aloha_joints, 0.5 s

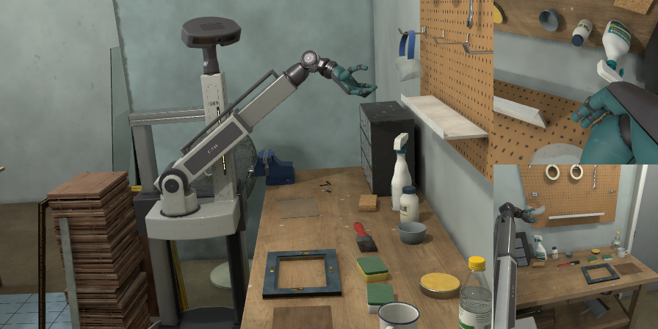R joints -93 126 204 149 66 37, 147 737 481, 55 80 23, 0 27 -96, 60, tips 15 9 122, 21 85 123, 4 85 123, -13 86 119, -28 86 105. Torso joints 522. Camera 2013 525 745, -95 -12 -27, -9 99 -10
[-1.615, 2.202, 0.204, 2.594, 1.160, 0.643, 0.65, 0.015, 0.009, 0.122, 0.021, 0.085, 0.123, 0.004, 0.085, 0.123, -0.013, 0.086, 0.119, -0.028, 0.086, 0.105, 0.522]

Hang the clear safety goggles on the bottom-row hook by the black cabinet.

[-1.618, 2.219, 0.189, 2.591, 1.180, 0.639, 0.65, 0.015, 0.009, 0.122, 0.021, 0.085, 0.123, 0.004, 0.085, 0.123, -0.013, 0.086, 0.119, -0.028, 0.086, 0.105, 0.522]
